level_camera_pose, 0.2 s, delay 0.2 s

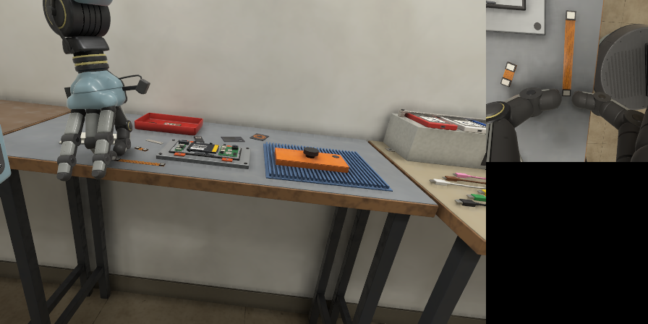R -250 245 577, 20 98 -4, -5 -3 -100, 13, tips 0 -19 158, 30 122 159, 0 17 160, -30 125 157. Camera 254, 4 37 93, 100 -10 0
R438561394520598496495497400013t500500500i500500500m500500500r500500500

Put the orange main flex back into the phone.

R438563394520598496495497400012t500502500i500503498m500499500r500501500
